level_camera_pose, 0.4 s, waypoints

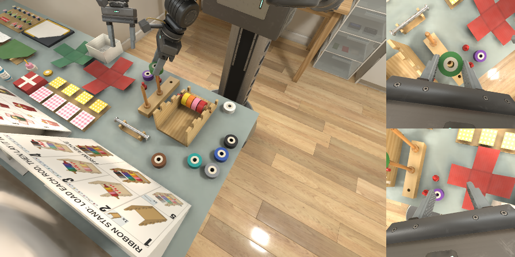R -251 455 661, -4 89 -45, -100 0 9, 66. L -113 453 541, -44 89 -8, -16 0 99, 47. Camera 1437, 3 84 53, 100 -3 0
R437614415496589455400500509066 L472613385456589492484500599047

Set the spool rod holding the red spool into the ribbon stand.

L471624385455589492484500599038
